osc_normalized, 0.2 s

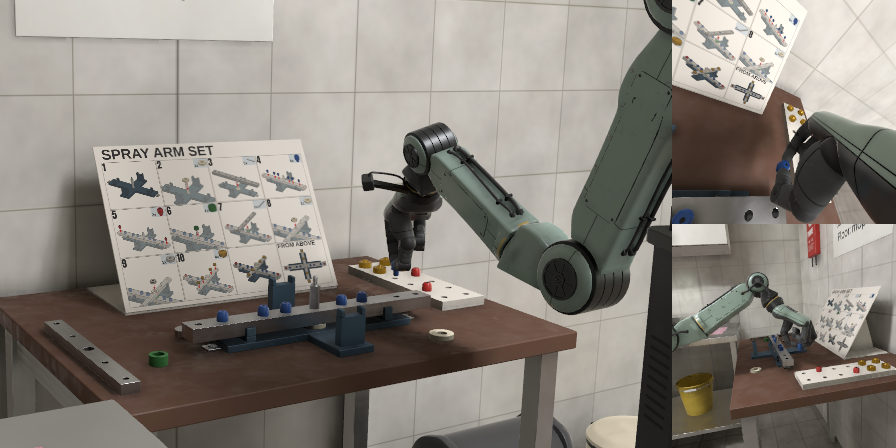R 616 220 72, 1 0 -100, 100 -8 1, 4, tips 22 39 128, 24 70 131, 8 54 76, -14 52 68. Base. Camera -1057 664 487, 96 -19 -19, -19 -98 3

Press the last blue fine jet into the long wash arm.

[-0.239, 0.056, 0.037, -0.007, 0.002, 0.167, 1.00, 0.000, 0.000, 0.000, 0.000, 0.000, 0.000, 0.000, 0.000, 0.000, 0.000, 0.000, 0.000, 0.000, 0.000, 0.000]
